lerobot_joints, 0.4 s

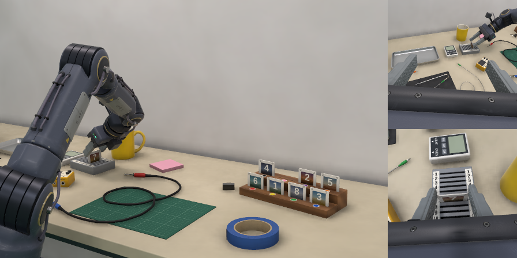R joints -7 48 -17 73 53 50 80, 658 -97 863, 36 67 -64, 88 -47 0, 49. L joints 29 -9 -5 104 58 70 78, 429 300 1115, 70 -64 -31, -68 -73 -2, 110. Torso joints 394. Base. Camera -834 -781 1334, 94 23 -25, 23 -97 -3
{"right_j1.pos": -7.3, "right_j2.pos": 47.8, "right_j3.pos": -16.9, "right_j4.pos": 73.3, "right_j5.pos": 52.8, "right_j6.pos": 49.8, "right_j7.pos": 80.0, "right_grip.pos": 45, "left_j1.pos": 29.0, "left_j2.pos": -9.4, "left_j3.pos": -4.8, "left_j4.pos": 104.1, "left_j5.pos": 58.1, "left_j6.pos": 69.7, "left_j7.pos": 78.3, "left_grip.pos": 100, "t1.pos": 394.2, "forward.pos": 0.0, "left.pos": 0.0, "turn_left.pos": 0.0}

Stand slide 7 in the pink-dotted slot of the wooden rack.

{"right_j1.pos": -9.9, "right_j2.pos": 44.5, "right_j3.pos": -18.8, "right_j4.pos": 71.3, "right_j5.pos": 49.9, "right_j6.pos": 53.3, "right_j7.pos": 86.0, "right_grip.pos": 41, "left_j1.pos": 29.0, "left_j2.pos": -9.4, "left_j3.pos": -4.8, "left_j4.pos": 104.1, "left_j5.pos": 58.1, "left_j6.pos": 69.7, "left_j7.pos": 78.2, "left_grip.pos": 100, "t1.pos": 394.3, "forward.pos": -0.1, "left.pos": 0.0, "turn_left.pos": 0.0}
